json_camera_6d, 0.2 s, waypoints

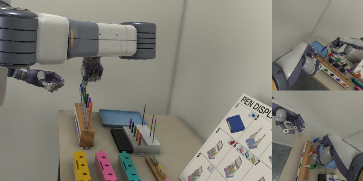R -193 -10 1330, -18 94 27, 2 -27 96, 0, tips 18 38 106, 19 52 108, 6 45 63, -10 43 56, -22 42 51. L -296 -12 1358, 72 55 -42, -57 12 -81, 3, tips 17 -34 106, 18 -60 108, 7 -44 74, -10 -40 66, -21 -39 60. Camera 1245, 13 -96 -23
{"right": {"position": [-0.193, -0.010, 1.330], "rotation": [-0.982, -0.184, -0.028, 0.024, -0.274, 0.961], "gripper": 0.000, "thumb": [0.018, 0.038, 0.106], "index": [0.019, 0.052, 0.108], "middle": [0.006, 0.045, 0.063], "ring": [-0.010, 0.043, 0.056], "little": [-0.022, 0.042, 0.051]}, "left": {"position": [-0.296, -0.012, 1.358], "rotation": [0.397, -0.827, -0.397, -0.568, 0.119, -0.814], "gripper": 0.003, "thumb": [0.017, -0.034, 0.106], "index": [0.018, -0.060, 0.108], "middle": [0.007, -0.044, 0.074], "ring": [-0.010, -0.040, 0.066], "little": [-0.021, -0.039, 0.060]}}

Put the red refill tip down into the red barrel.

{"right": {"position": [-0.193, -0.010, 1.331], "rotation": [-0.982, -0.184, -0.028, 0.024, -0.274, 0.961], "gripper": 0.007, "thumb": [0.018, 0.029, 0.108], "index": [0.018, 0.060, 0.108], "middle": [0.006, 0.045, 0.067], "ring": [-0.010, 0.041, 0.060], "little": [-0.022, 0.041, 0.054]}, "left": {"position": [-0.296, -0.012, 1.359], "rotation": [0.397, -0.827, -0.397, -0.568, 0.118, -0.814], "gripper": 0.004, "thumb": [0.017, -0.033, 0.106], "index": [0.018, -0.061, 0.108], "middle": [0.007, -0.044, 0.075], "ring": [-0.010, -0.040, 0.066], "little": [-0.021, -0.039, 0.059]}}
